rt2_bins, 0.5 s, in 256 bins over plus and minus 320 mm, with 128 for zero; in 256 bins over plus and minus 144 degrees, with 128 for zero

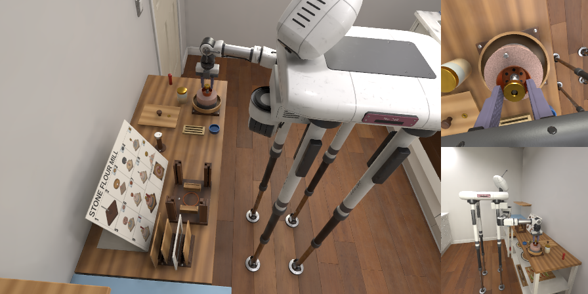R 495 -421 144, 0 0 -100, -100 2 0, 36. Base. Camera 387 745 1073, 1 -63 -77, -100 -8 5

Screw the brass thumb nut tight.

0 128 128 128 128 128 184 172 128 128 128
